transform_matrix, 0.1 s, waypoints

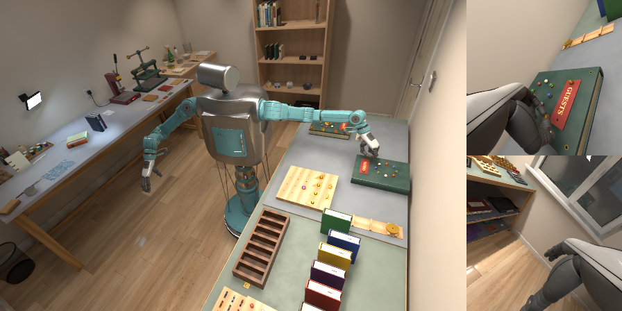R 464 -326 128, 0 0 -100, 100 0 0, 96, tips 15 -12 123, 21 106 124, 4 106 125. L -36 727 77, 2 3 -100, -58 -81 -3, 1, tips 18 -34 106, 19 -56 108, 6 -43 67. Base. Camera 1102 554 1014, -67 -38 -63, -37 92 -15
right matrix: -0.001 1.000 0.000 0.464 1.000 0.001 0.000 -0.326 0.000 0.000 -1.000 0.128; gripper: 0.096; thumb: 0.015 -0.012 0.123; index: 0.021 0.106 0.124; middle: 0.004 0.106 0.125
left matrix: 0.811 -0.585 0.020 -0.036 -0.585 -0.810 0.028 0.727 0.000 -0.034 -0.999 0.077; gripper: 0.001; thumb: 0.018 -0.034 0.106; index: 0.019 -0.056 0.108; middle: 0.006 -0.043 0.067
base: 0.000 0.000 0.000

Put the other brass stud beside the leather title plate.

right matrix: -0.001 1.000 0.000 0.464 1.000 0.001 0.000 -0.326 0.000 0.000 -1.000 0.129
left matrix: 0.804 -0.595 0.017 -0.028 -0.595 -0.803 0.026 0.722 -0.002 -0.031 -1.000 0.065; gripper: 0.000; thumb: 0.018 -0.036 0.105; index: 0.019 -0.053 0.107; middle: 0.006 -0.043 0.068
